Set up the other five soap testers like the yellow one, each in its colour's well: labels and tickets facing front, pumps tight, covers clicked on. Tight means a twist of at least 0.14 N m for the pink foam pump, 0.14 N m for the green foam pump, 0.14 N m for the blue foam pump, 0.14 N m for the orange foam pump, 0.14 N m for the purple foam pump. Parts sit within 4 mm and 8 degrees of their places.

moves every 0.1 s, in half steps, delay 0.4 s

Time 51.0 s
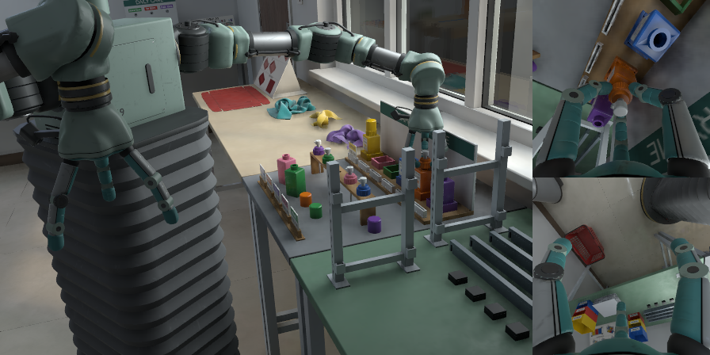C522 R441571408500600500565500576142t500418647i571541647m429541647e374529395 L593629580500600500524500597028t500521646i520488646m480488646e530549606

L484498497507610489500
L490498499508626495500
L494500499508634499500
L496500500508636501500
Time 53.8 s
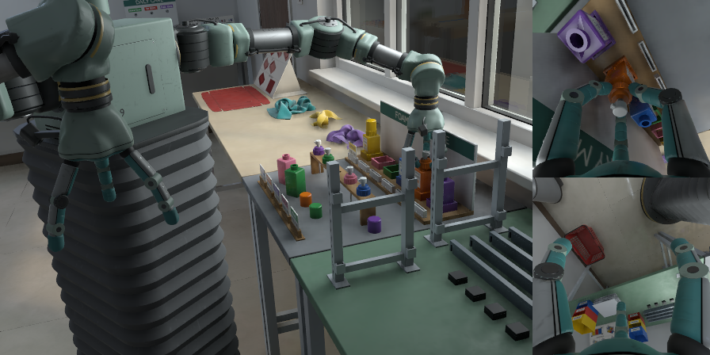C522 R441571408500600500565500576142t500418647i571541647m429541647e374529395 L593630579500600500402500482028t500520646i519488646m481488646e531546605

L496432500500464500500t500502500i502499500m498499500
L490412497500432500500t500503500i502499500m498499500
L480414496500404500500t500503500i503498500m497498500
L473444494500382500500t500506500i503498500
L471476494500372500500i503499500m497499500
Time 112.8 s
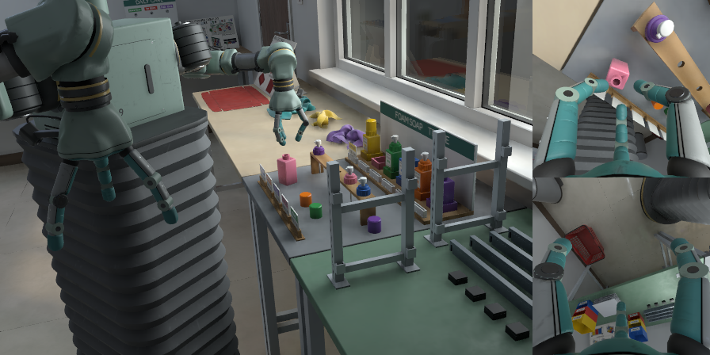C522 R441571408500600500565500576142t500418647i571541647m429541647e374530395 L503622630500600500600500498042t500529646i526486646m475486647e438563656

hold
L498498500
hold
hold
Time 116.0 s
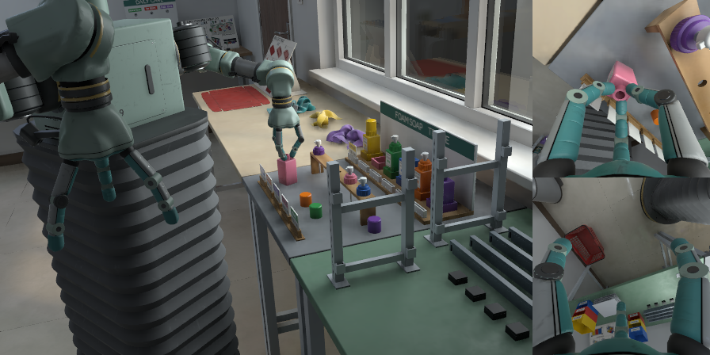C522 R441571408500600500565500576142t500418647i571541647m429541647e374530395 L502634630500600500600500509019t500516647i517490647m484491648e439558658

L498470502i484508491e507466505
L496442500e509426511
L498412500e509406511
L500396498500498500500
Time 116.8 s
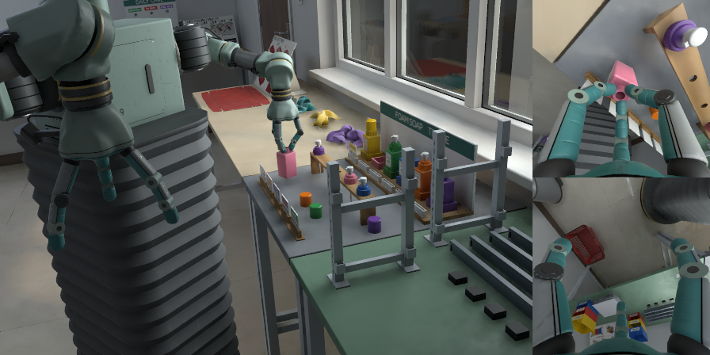C522 R441571408500600500565500576142t500418647i571541647m429541647e374530395 L502624630500600500600500509016t500515646i515492646m485492647e440544659

L602426513500454500500e594488496
L612448514500450500500
L614476516500448500500i484507491
L614498516500448498500
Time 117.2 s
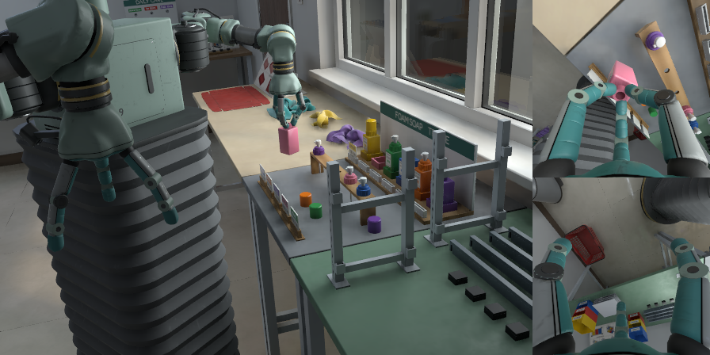C522 R441571408500600500565500576142t500418647i571541647m429541647e374530395 L506607631500600500598500517016t500515646i515492646m485492647e443537659

L612520516500446498500
L612534516502446498500
L614546516502448500500
Re504500500 L614552516502448500500e607532458
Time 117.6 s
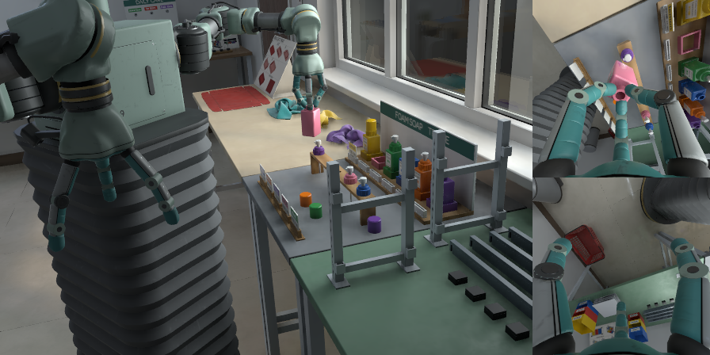C522 R441571408500600500565500576142t500418647i571541647m429541647e374530395 L525597634500600500590500545016t500515646i515492646m485492647e459535659

L614556516500448498500
L612556516502448498500
L608558515502450498500
L600554513502454498500
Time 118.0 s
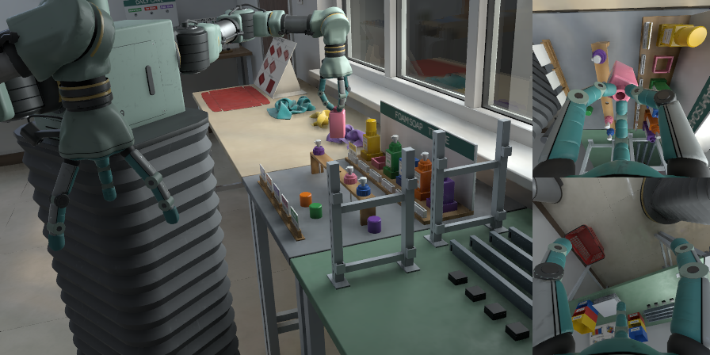C522 R441571408500600500565500576142t500418647i571541647m429541647e374530395 L545603637500600500571500571016t500515646i515492646m485492647e477538654

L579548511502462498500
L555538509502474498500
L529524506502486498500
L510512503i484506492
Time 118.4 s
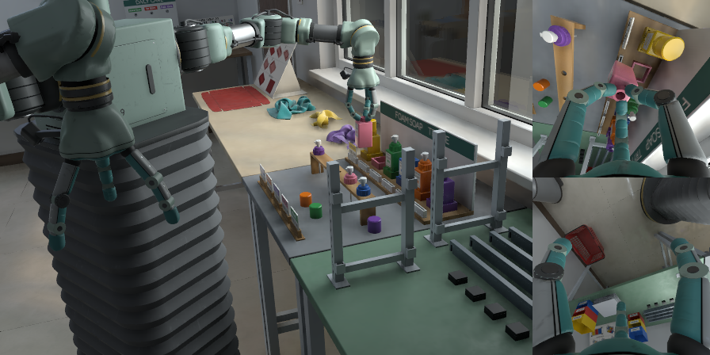C522 R441571408500600500565500576142t500418647i571541647m429541647e374530395 L565613640499600500545501589016t500515646i515492646m485492647e496543645

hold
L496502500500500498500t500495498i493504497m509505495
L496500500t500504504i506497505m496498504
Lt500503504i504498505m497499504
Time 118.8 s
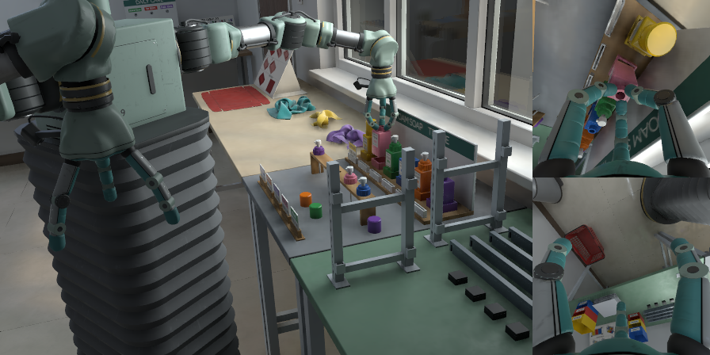C522 R441571408500600500565500576142t500418647i571541647m429541647e374530395 L577621641499600500528500596015t500514646i514493645m485491647e510543635

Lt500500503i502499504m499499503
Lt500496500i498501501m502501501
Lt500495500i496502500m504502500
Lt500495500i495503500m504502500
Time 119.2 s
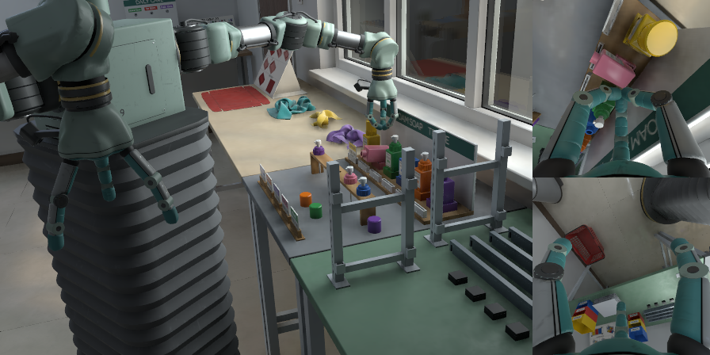C522 R441571408500600500565500576142t500418647i571541647m429541647e374530395 L578622641500600500527500596000t500508644i507496643m494496643e510543635

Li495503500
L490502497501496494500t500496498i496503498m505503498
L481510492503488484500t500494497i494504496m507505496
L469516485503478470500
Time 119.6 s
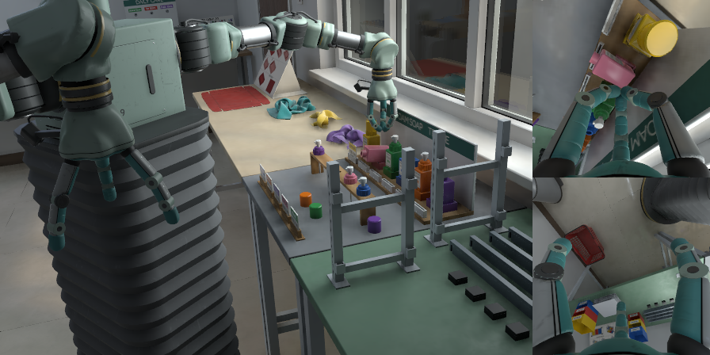C522 R441571408500600500565500576142t500418647i571541647m429541647e374530395 L578623642500600500528500596001t500508647i508495647m493496647e510543635

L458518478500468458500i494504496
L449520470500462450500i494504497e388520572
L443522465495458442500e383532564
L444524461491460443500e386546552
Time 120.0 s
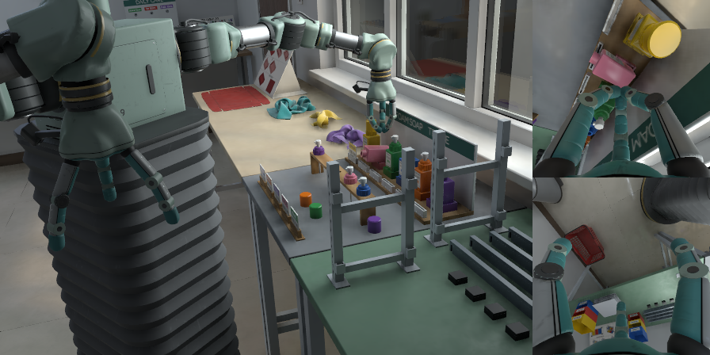C522 R441571408500600500565500576142t500418647i571541647m429541647e374530395 L577623641503600501525498597000t500507647i507496648m494496648e507543637

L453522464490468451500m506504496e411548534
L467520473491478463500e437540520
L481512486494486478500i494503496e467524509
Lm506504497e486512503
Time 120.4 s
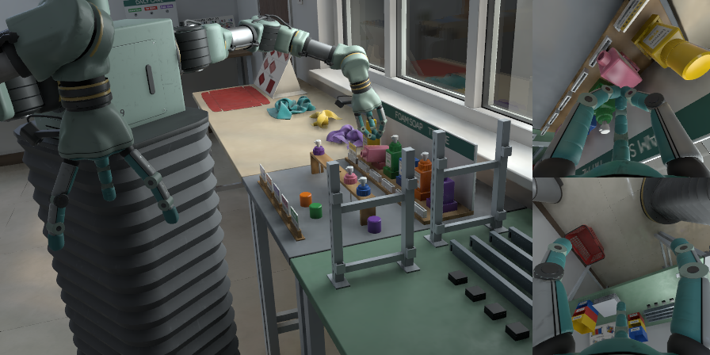C522 R441571408500600500565500576142t500418647i571541647m429541647e374530395 L570627637530595506503492600000t500506647i507496647m494496648e488546650

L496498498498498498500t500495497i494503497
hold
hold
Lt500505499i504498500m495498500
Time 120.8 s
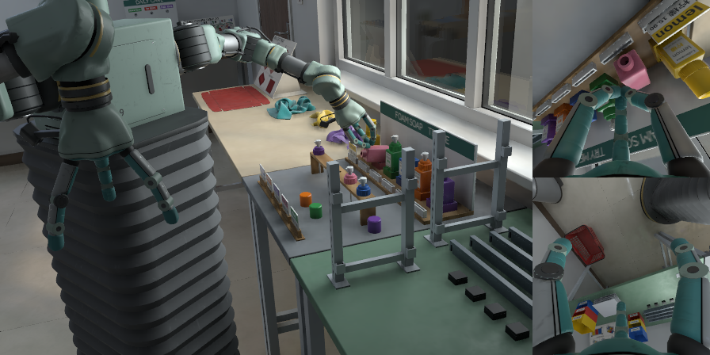C522 R441571408500600500565500576142t500418647i571541647m429541647e374530395 L564631632551585509486498599000t500506647i507496647m494496647e475553654

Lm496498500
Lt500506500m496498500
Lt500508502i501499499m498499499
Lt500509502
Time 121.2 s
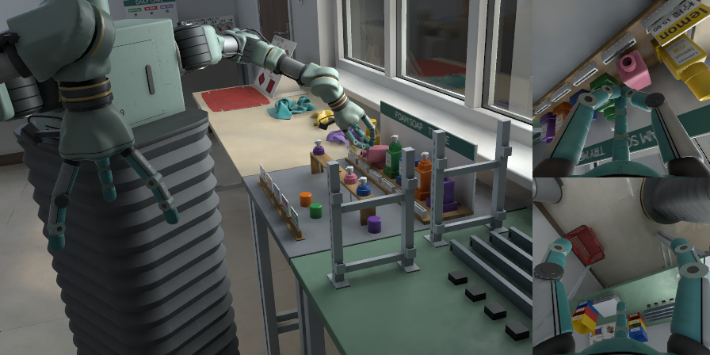C522 R441571408500600500565500576142t500418647i571541647m429541647e374530395 L564631632552585508486499599000t500506647i507496647m494496648e475553654

Lt500509502
Lt500509502
Lt500509501
Lt500509501
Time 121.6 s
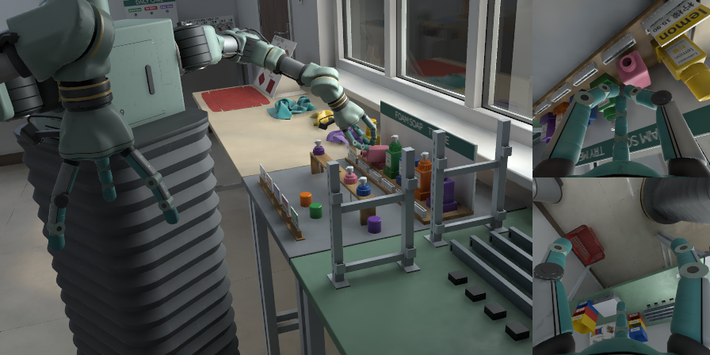C522 R441571408500600500565500576142t500418647i571541647m429541647e374530395 L564631632552585508486499599009t500514647i510494647m490494647e475553654

Lt500509501
Lt500510501
Lt500509500
Lt500509500
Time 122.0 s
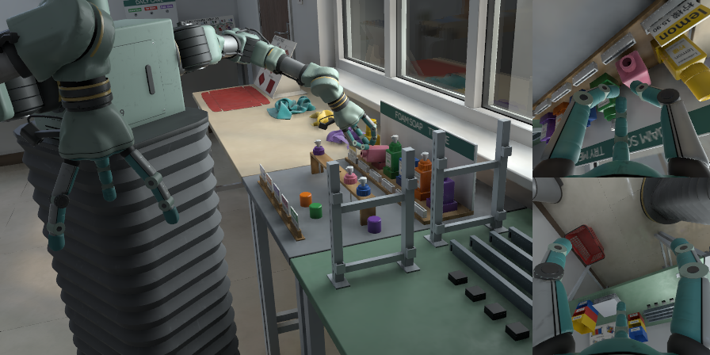C522 R441571408500600500565500576142t500418647i571541647m429541647e374530395 L564631632552585508486499599017t500527649i510494646m490494646e475553654

Lt500509500
Lt500509499
Lt500509499
Lt500509499
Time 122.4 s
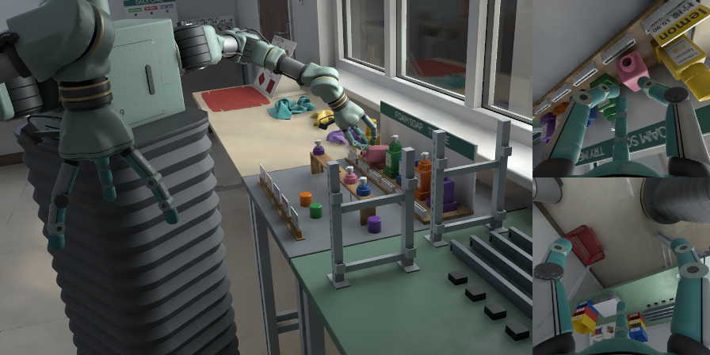C522 R441571408500600500565500576142t500418647i571541647m429541647e374530395 L564631632552585508486499599024t500537650i510494646m490494646e475553654

Lt500510499
Lt500509498
Lt500509498
Lt500508498
